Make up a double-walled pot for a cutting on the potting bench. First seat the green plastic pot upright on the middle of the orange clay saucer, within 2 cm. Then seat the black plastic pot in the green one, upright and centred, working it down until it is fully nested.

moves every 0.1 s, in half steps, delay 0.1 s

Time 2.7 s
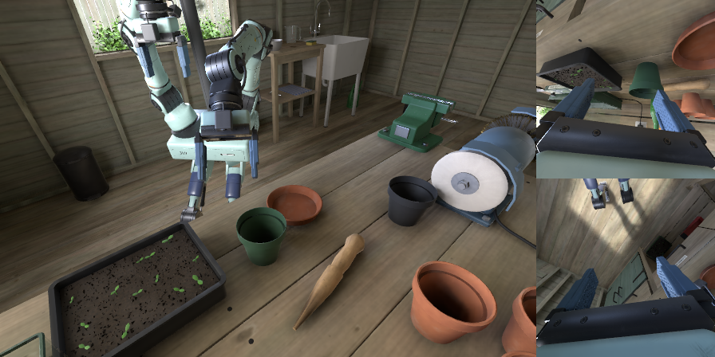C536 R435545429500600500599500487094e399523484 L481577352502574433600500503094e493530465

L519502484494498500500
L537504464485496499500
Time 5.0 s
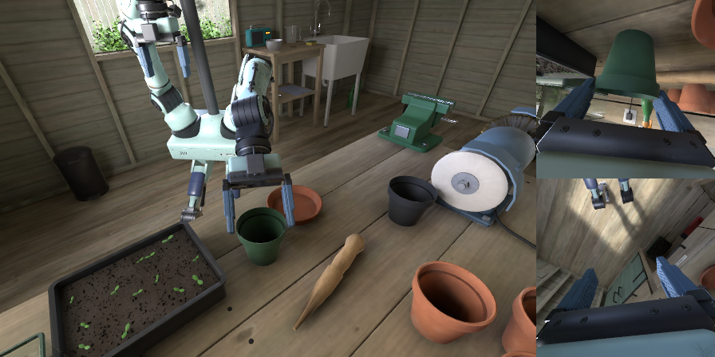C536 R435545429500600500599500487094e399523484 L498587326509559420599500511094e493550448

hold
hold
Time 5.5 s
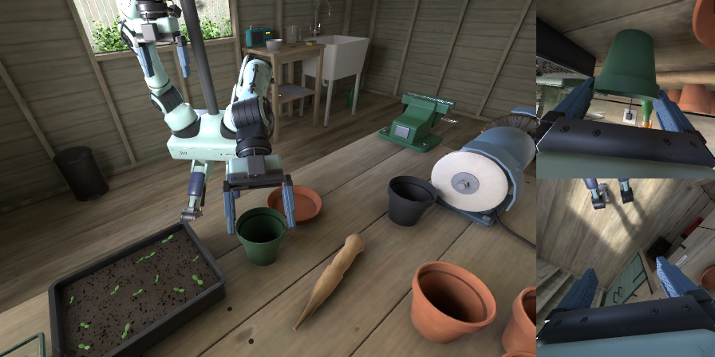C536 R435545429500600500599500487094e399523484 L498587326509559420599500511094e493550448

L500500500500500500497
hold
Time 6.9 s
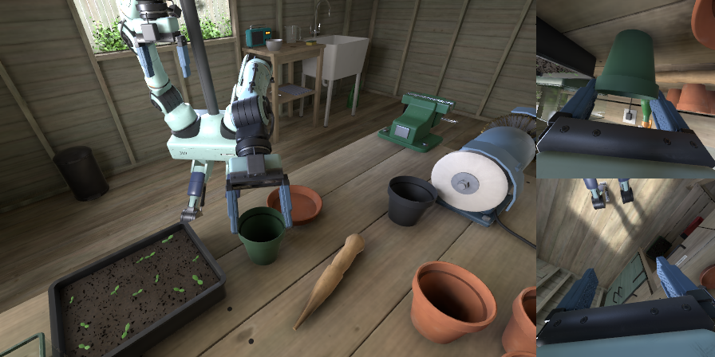C536 R435545429500600500599500487094e399523484 L498586326509559420599500511083e493550448

L540438570500492500500
L549448586500490500500
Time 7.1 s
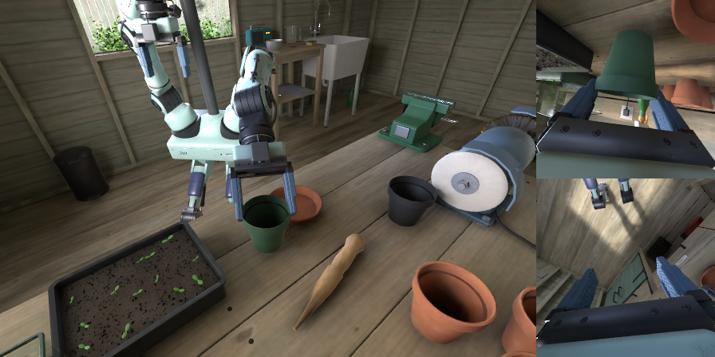C536 R435545429500600500599500487094e399523484 L500582329510559420599500513083e494545452

L554462595500488500500
L558484598500488500500
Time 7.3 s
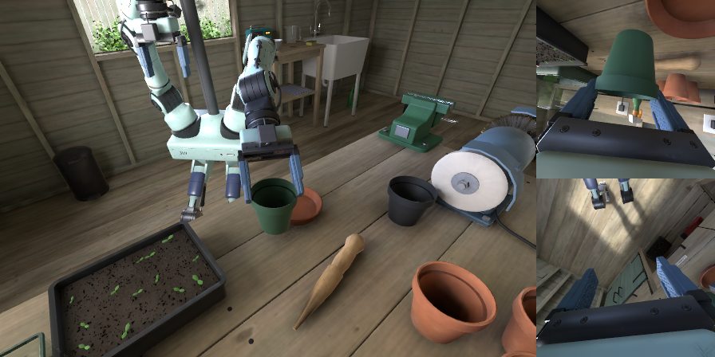C536 R435545429500600500599500487094e399523484 L504577336512558420599500515083e496538458

L554502595502488501500
L547518581502490501500
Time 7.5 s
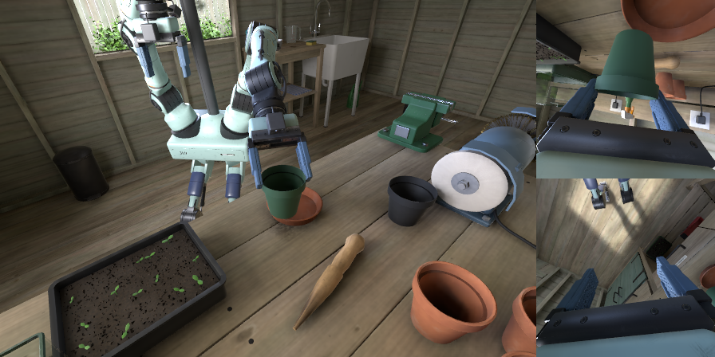C536 R435545429500600500599500487094e399523484 L510575346516558420598500520083e498531465

L536524564502492501500
L521520540
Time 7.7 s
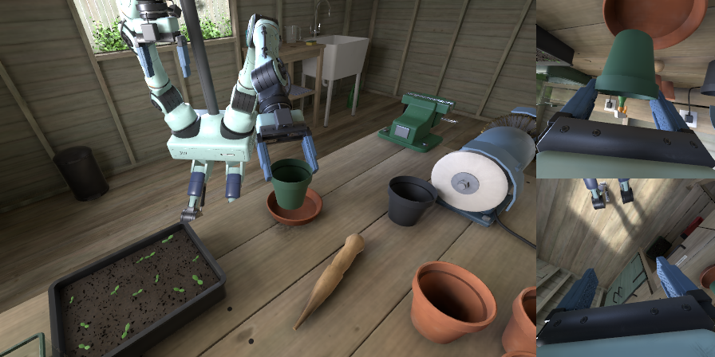C536 R435545429500600500599500487094e399523484 L514576353518559421597500522083e499527472

hold
hold
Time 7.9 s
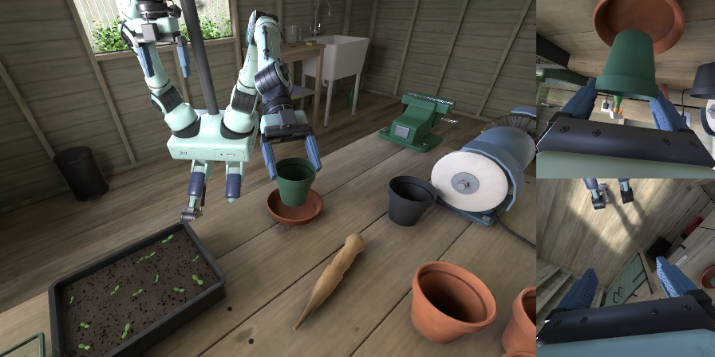C536 R436545429500600500599500487094e399523484 L515578357519559421597500524083e499525475

L502502501
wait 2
L500500500
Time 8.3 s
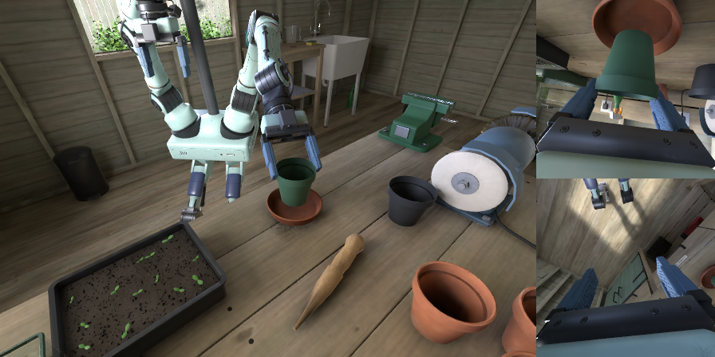C536 R435545429500600500599500487094e399523484 L516578357519559422597500524083e500524475

L500502500
L500514500
L500528500
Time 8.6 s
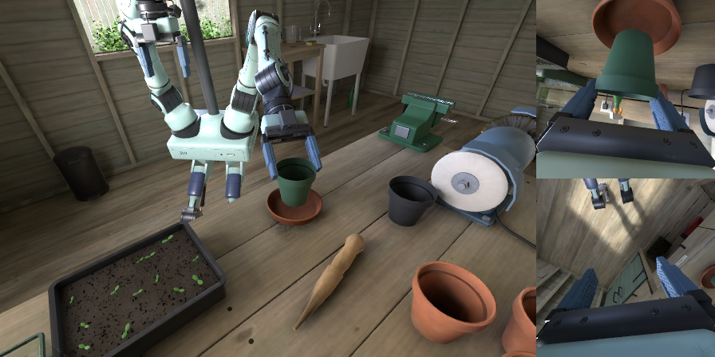C536 R435545429500600500599500487094e399523484 L516579357519559422597500524083e500524475

L500538500
L498538499
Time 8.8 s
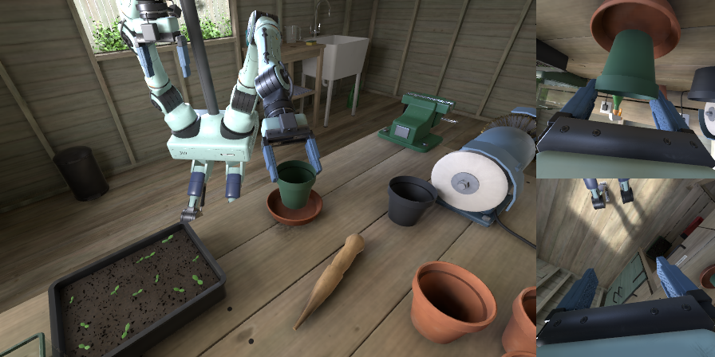C536 R435545429500600500599500487094e399523484 L516581357519559422597500524083e499525475

L499526502
hold
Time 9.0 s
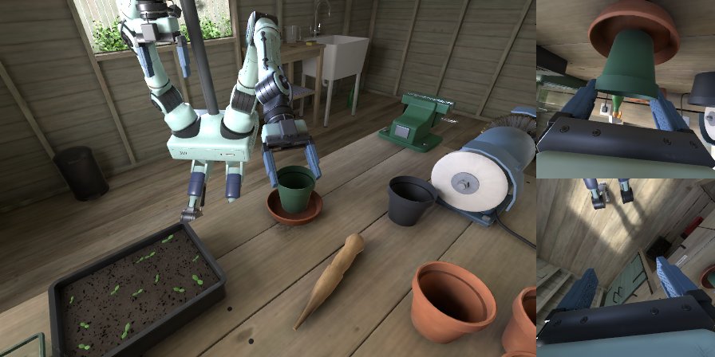C536 R435545429500600500599500487094e399523484 L516584357519559422597500524083e499525474

L500504500
hold
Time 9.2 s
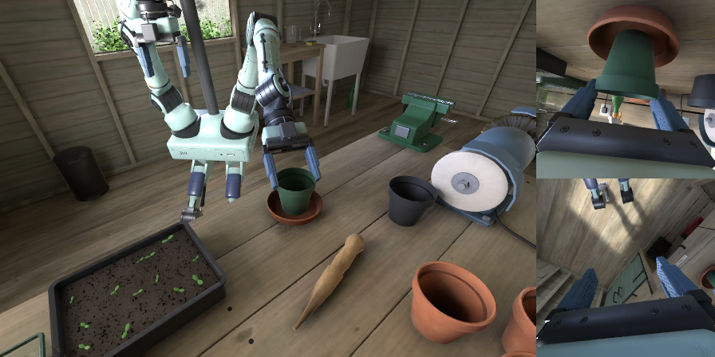C536 R435545429500600500599500487094e399523484 L516585357519559422597500524083e499525473

hold
hold
L500502500500500500511
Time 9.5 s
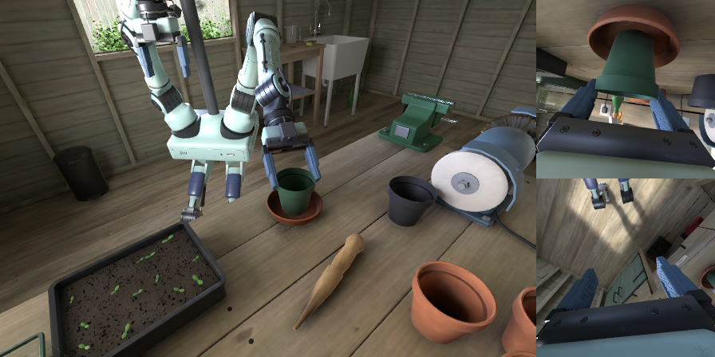C536 R435545429500600500599500487094e399523484 L516585357519559422597500524083e499525473

hold
hold
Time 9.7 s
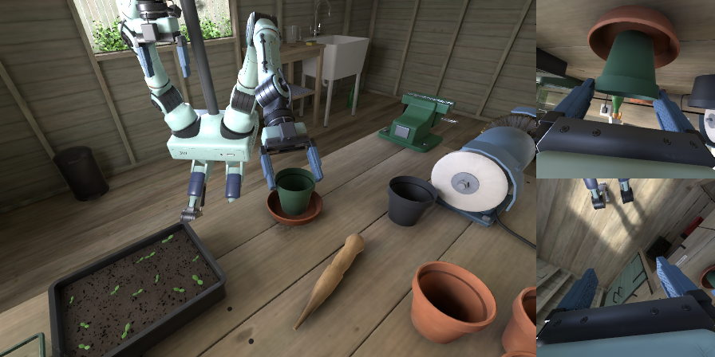C536 R435545429500600500599500487094e399523484 L516585357519559422597500524094e499525473

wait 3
L494482521
L492466544
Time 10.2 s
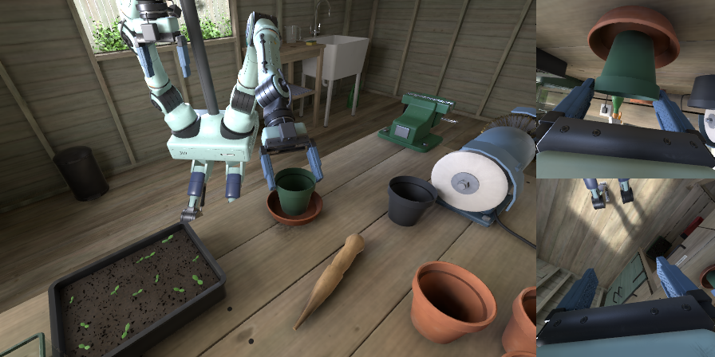C536 R435545429500600500599500487094e399523484 L516585357519559422597500524094e499525473

L511450555498496499500
L540448549496490499500
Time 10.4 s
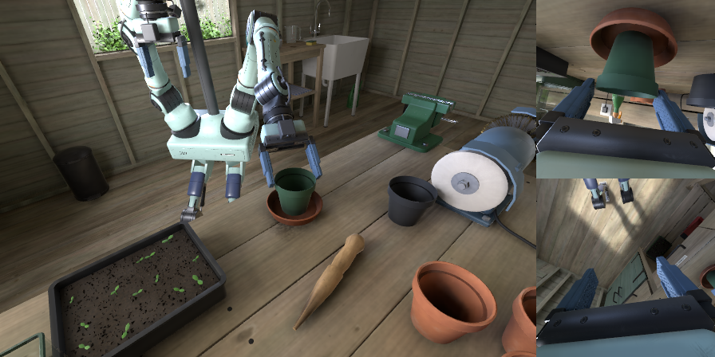C536 R436545429500600500599500487094e399523484 L515584358519559422597500524094e499523476

L579462517494484498500
L610478485494480498500
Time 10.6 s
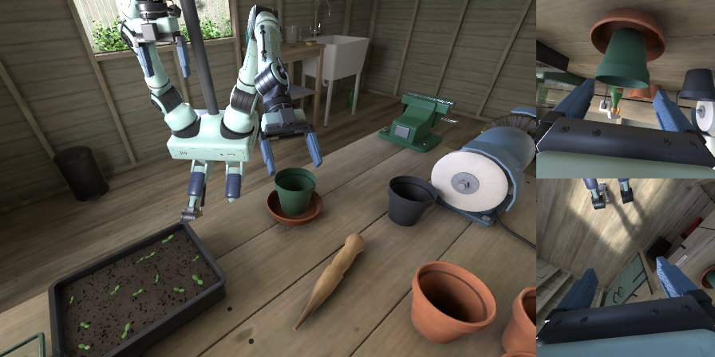C536 R435545429500600500599500487094e399523484 L517579364521558421597500526094e500521481

L630494465492478497500
L636504456492478497500
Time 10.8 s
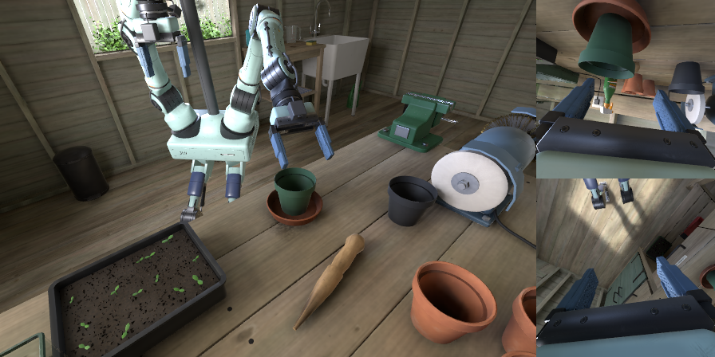C536 R435545429500600500599500487094e399523484 L525576364526557422595500531094e501521481

L637510457491476497500
L635514458491476497500
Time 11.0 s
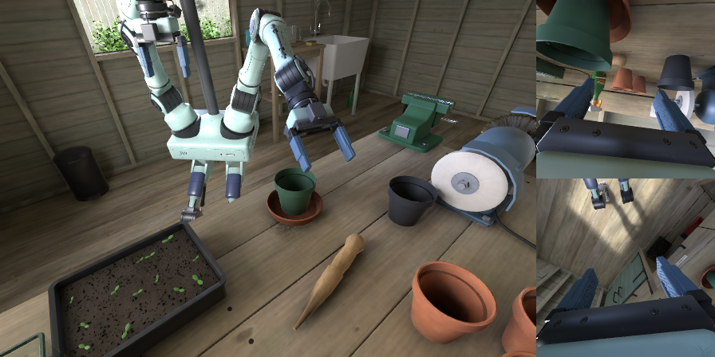C536 R435545429500600500599500487094e399523484 L536576361531555422593500537094e502524477

L621516462492478497500
L601516469494482498500
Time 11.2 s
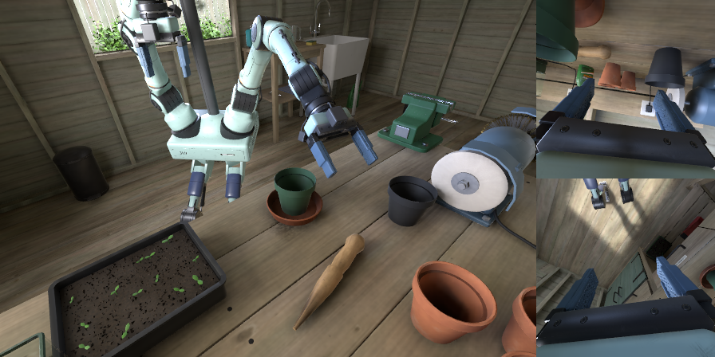C536 R435545429500600500599500487094e399523484 L547577357537553423590500543094e503528471

L565510479496488499500
hold
